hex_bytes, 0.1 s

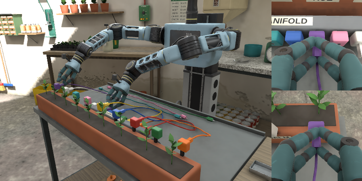R -411 341 1118, -52 68 -52, -70 0 71, 0, tips 19 -1 131, 19 7 133, -19 7 130, -19 -9 130. L -133 418 952, -53 66 -53, -70 0 71, 0, tips 19 1 130, 19 -7 132, -19 -7 131, -19 9 131. Base. Camera 478, -1 34 94, 100 3 0

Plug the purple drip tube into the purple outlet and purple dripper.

7EA8047DF800800800FFF8008008008008008008008008008008008007E38017D4800800800FFF8008008008008008008008008008008008008067FF802
